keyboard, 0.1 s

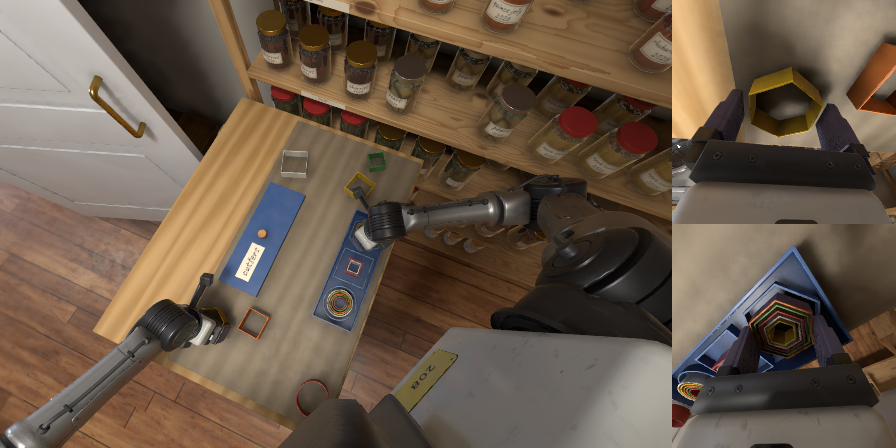R 88 742 215, -10 99 13, 79 0 61, 65. L -320 752 -11, 0 100 -1, 90 0 -43, 90. Base. Camera 795, 0 95 32, 100 0 0

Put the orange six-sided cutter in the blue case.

R> z15 L> x29
